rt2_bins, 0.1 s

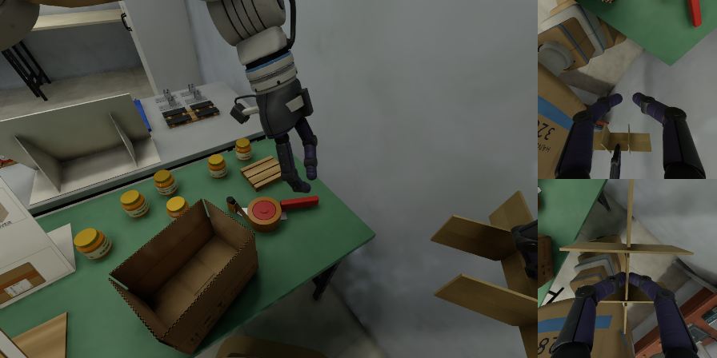R 229 -258 398, -2 -8 -100, -27 -96 8, 0, tips 0 -7 145, 0 6 146. L 348 -11 374, -17 -39 -91, 96 -29 -6, 14, tips 0 16 146, 0 -15 146. Base. Camera 99 12 627, 68 11 -72, 16 -99 0

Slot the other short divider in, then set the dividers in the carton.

0 128 128 128 128 128 128 255 128 128 128 128 128 128 128 128 128 128 128 128 226 128 128 128 128 128 128 128 129 129
